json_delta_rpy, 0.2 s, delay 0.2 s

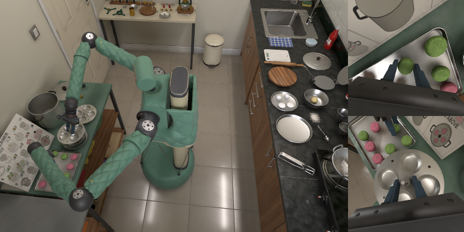R 639 208 878, 20 46 -87, 91 -41 0, 34. L 727 434 801, 0 0 -100, -71 -71 0, 41. Base. Camera -198 1069 2274, 7 -60 -80, -100 -9 -2

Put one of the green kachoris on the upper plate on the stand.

{"right": {"position": {"x": -4.8, "y": -16.0, "z": 25.6}}, "left": {"position": {"x": -0.1, "y": 1.2, "z": 32.3}, "rotation": {"roll": -0.1, "pitch": 0.1, "yaw": 0.0}, "grip": 0.36}}
